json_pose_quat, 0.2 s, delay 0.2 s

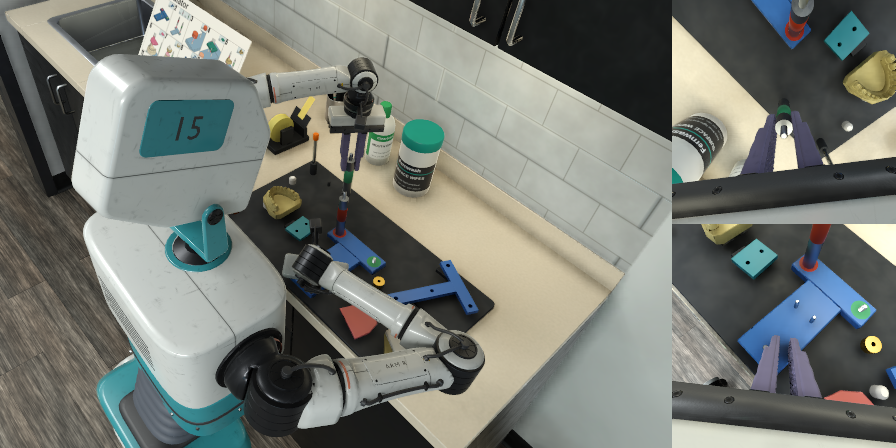R 370 41 40, 42 37 -83, 66 -75 0, 14. L 606 220 132, 0 0 -100, -86 51 0, 22. Base. Camera -187 -547 1073, 49 49 -73, 76 -64 9
{"right": {"position": [0.370, 0.041, 0.040], "rotation": [0.102, -0.895, -0.340, -0.271], "gripper": 0.014}, "left": {"position": [0.606, 0.220, 0.132], "rotation": [0.001, -0.494, 0.869, 0.001], "gripper": 0.022}, "base": [0.000, 0.000, 0.000]}

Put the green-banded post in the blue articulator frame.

{"right": {"position": [0.370, 0.041, 0.032], "rotation": [0.100, -0.896, -0.341, -0.266]}, "left": {"position": [0.578, 0.155, 0.156], "rotation": [-0.001, -0.600, 0.800, 0.001], "gripper": 0.000}}
